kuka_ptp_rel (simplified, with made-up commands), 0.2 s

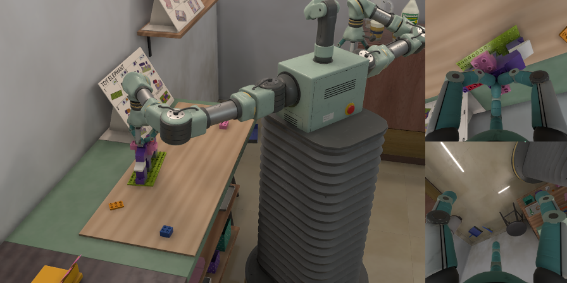R joints 121 90 -88 130 -132 154 92, 260 -430 238, 0 0 -100, 37 93 0, 142, tips 0 -82 147, 71 41 147, -71 41 147. L joints 89 95 -82 103 -129 119 106, 316 571 136, 1 0 -100, -74 67 0, 6, tips 0 12 128, 9 -5 128, -9 -5 128. Torso joints 348. Base. Camera -1092 1177 1056, 72 -46 -52, -55 -83 -3

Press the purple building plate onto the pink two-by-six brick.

R: PTP_REL {A1 0.04, A2 0.27, A3 0.04, A4 0.03, A5 -0.19, A6 0.18, A7 -0.37}
L: PTP_REL {A1 0.22, A2 0.32, A3 2.74, A4 -0.57, A5 -2.05, A6 4.37, A7 -5.14}
L: GRIP(10.4)
L: SET_thumb({thumb_x 0.0, thumb_y 2.0, thumb_z 0.8})
L: SET_index({index_x 3.6, index_y -1.5, index_z 1.3})
L: SET_middle({middle_x -2.8, middle_y -2.2, middle_z 1.1})
